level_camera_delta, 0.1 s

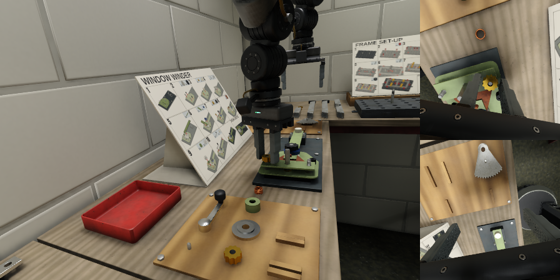R 317 93 851, 0 100 0, 91 0 -42, 110. L 113 209 514, 0 100 0, -58 0 81, 32. Base. Camera 1126, -3 29 96, 99 11 0

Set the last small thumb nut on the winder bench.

R500500500 L499500499500500500468 B500500500
